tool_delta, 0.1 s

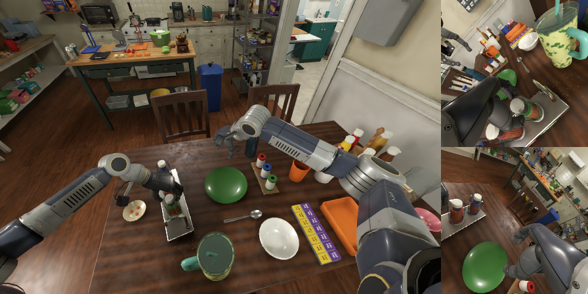R 16 488 460, 0 100 0, -58 0 81, 55, tips 15 12 124, 24 82 126, 6 82 125, -10 40 66, -21 39 60. L -196 598 319, -1 100 0, -98 -1 -19, 44, tips 15 -17 124, 24 -76 125, 6 -77 125, -10 -40 66, -22 -39 59. Base. Camera 777, 0 71 70, 100 0 0

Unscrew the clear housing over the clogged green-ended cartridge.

R500500500t500500500i500500500m501500500r500500500l501500499 L499499500501500556499t500500500i501499500m500500500r500500500l500500500 B500500500
